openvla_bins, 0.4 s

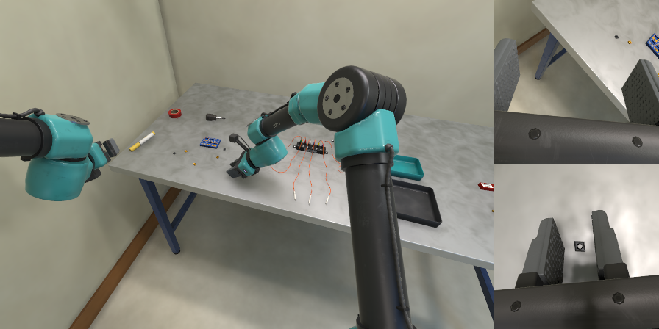R -50 19 895, -68 34 64, 31 -66 68, 28. L -395 -28 620, -25 -25 93, 91 -39 14, 94. Camera 655, 0 -72 -69

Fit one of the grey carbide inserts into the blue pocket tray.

128 128 128 128 128 128 61 128 128 128 128 128 128 255
